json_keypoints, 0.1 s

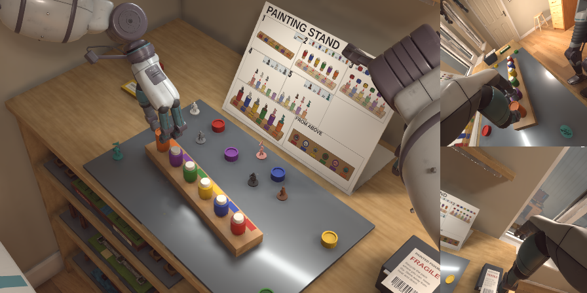R 704 -207 402, 13 1 -99, 99 -10 12, 119, tips 21 -14 152, 30 130 154, 6 130 155. L 583 360 100, 1 0 -100, -8 100 -1, 22, tips 22 -38 153, 34 -79 154, 8 -80 154. Camera 55 -473 997, 46 55 -70, 76 -65 0
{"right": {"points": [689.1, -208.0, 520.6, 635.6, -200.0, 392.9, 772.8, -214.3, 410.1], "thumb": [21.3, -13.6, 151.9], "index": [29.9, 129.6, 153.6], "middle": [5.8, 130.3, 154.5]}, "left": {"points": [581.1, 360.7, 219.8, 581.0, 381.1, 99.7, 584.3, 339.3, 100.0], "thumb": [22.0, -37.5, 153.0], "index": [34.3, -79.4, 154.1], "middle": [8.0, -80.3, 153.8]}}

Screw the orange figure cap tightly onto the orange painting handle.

{"right": {"points": [690.2, -208.0, 519.2, 636.4, -199.9, 391.7, 773.6, -214.2, 408.6], "thumb": [21.2, -13.5, 151.9], "index": [30.0, 129.5, 153.6]}, "left": {"points": [580.7, 357.5, 212.7, 585.3, 370.4, 92.7, 577.1, 344.6, 92.7], "thumb": [23.2, -65.8, 142.9], "index": [31.4, -65.8, 150.2], "middle": [7.6, -66.4, 148.2]}}
